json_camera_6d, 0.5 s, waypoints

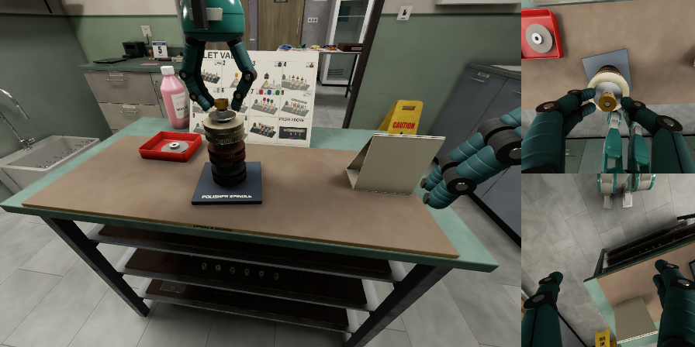R 218 30 141, 0 80 60, -88 -28 38, 126, tips 0 -75 146, 12 74 147, -12 74 147. L -68 -126 344, -1 80 60, 97 15 -19, 34, tips 0 26 145, 12 -25 147, -12 -25 146. Base. Camera 305, 0 -80 -60
{"right": {"position": [0.218, 0.030, 0.141], "rotation": [-0.471, 0.532, -0.704, -0.882, -0.283, 0.376], "gripper": 0.126, "thumb": [0.000, -0.075, 0.146], "index": [0.012, 0.074, 0.147], "middle": [-0.012, 0.074, 0.147]}, "left": {"position": [-0.068, -0.126, 0.344], "rotation": [0.241, -0.585, 0.775, 0.970, 0.154, -0.186], "gripper": 0.034, "thumb": [0.000, 0.026, 0.145], "index": [0.012, -0.025, 0.147], "middle": [-0.012, -0.025, 0.146]}, "base": [0.000, 0.000, 0.000]}

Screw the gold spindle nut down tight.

{"right": {"position": [0.218, 0.030, 0.141], "rotation": [-0.471, 0.532, -0.704, -0.882, -0.283, 0.376], "gripper": 0.126, "thumb": [0.000, -0.075, 0.146], "index": [0.012, 0.074, 0.147], "middle": [-0.012, 0.074, 0.147]}, "left": {"position": [-0.067, -0.126, 0.344], "rotation": [0.046, -0.607, 0.793, 0.999, 0.036, -0.030], "gripper": 0.033, "thumb": [0.000, 0.024, 0.145], "index": [0.012, -0.023, 0.147], "middle": [-0.012, -0.024, 0.146]}, "base": [0.000, 0.000, 0.000]}
